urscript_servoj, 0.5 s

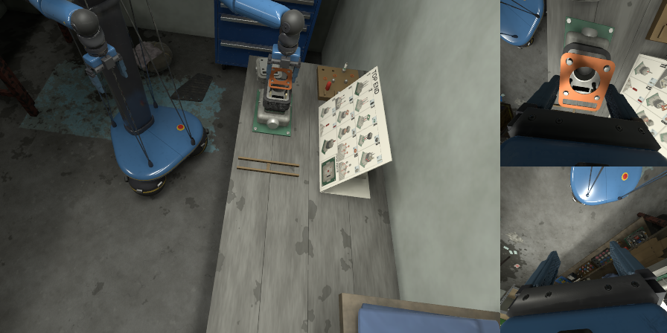R joints 3 -40 143 0 -98 -3, 217 -222 193, 10 0 -99, 0 100 0, 94. L joints -2 41 57 0 -98 -56, 664 198 212, 0 -1 -100, 84 54 0, 86. Torso joints 835. Base. Camera 1074 -620 1046, -26 44 -86, 78 62 8
servoj([0.0550, -0.6916, 2.4989, 0.0061, -1.7044, -0.0529]) # right
rq_move(0) # right
servoj([-0.0285, 0.7103, 0.9961, 0.0061, -1.7024, -0.9756]) # left
rq_move(23) # left
set_torso([0.835])
set_base([0.000, 0.000, 0.0000])

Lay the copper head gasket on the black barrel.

servoj([0.0583, -0.6908, 2.4982, 0.0070, -1.7048, -0.0561]) # right
servoj([-0.0292, 0.7116, 0.9754, 0.0051, -1.6856, -0.9747]) # left
rq_move(30) # left
set_base([0.000, 0.000, 0.0003])
